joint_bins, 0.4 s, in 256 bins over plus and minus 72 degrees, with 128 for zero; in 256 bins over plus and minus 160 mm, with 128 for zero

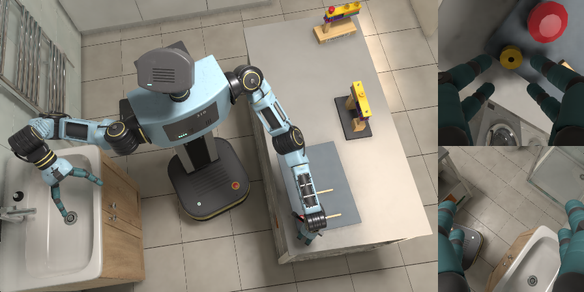R joints 106 134 -41 129 132 -98 78, 221 -409 1331, 66 16 -73, 34 -93 10, 112, tips 19 -66 131, 19 66 131, -19 66 131, -19 -66 131. L joints 49 16 -42 41 38 -75 -51, 595 251 813, 7 3 -100, -43 90 0, 39, tips 19 28 131, 19 -28 131, -19 -28 131, -19 27 131. Torso joints 783. Base. Camera 668 -76 2379, -35 10 -93, 44 90 -7

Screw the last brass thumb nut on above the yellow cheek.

128 128 128 128 128 128 128 255 128 128 128 128 128 128 128 128 128 128 128 128 129 126 128 124 128 130 127 91 128 128 128 128 128 128 128 128 128 128 128 128 128 128 128 128
